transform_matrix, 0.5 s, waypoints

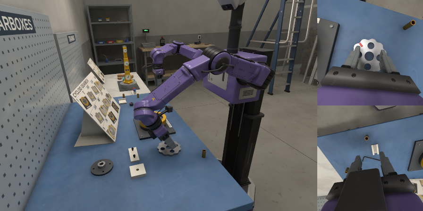R 420 -260 131, 0 1 -100, 0 100 1, 52. L 514 266 37, -53 -4 -85, -7 100 0, 53. Base. Camera 728 894 514, -23 -88 -41, -96 27 -3
right matrix: -1.000 -0.002 0.003 0.420 -0.002 1.000 0.007 -0.260 -0.003 0.007 -1.000 0.131; gripper: 0.052
left matrix: -0.844 -0.074 -0.531 0.514 -0.060 0.997 -0.042 0.266 0.532 -0.004 -0.846 0.037; gripper: 0.053
base: 0.000 0.000 0.000

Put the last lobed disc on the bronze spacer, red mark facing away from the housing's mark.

right matrix: -1.000 -0.003 0.003 0.420 -0.003 1.000 0.006 -0.260 -0.003 0.006 -1.000 0.131
left matrix: -0.845 -0.073 -0.530 0.515 -0.064 0.997 -0.037 0.266 0.531 0.003 -0.847 0.024
base: 0.000 0.000 0.001
